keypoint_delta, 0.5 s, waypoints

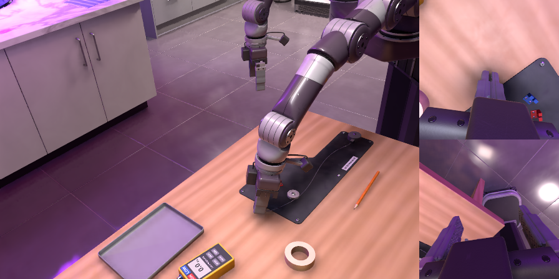R 106 580 1152, 0 100 0, -11 0 99, 94. L 63 686 673, -18 98 -4, 5 5 100, 3. Camera 707, -5 57 82, 100 9 0

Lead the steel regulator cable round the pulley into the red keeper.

R500500500501500500501500500 L482497533505500506503502515
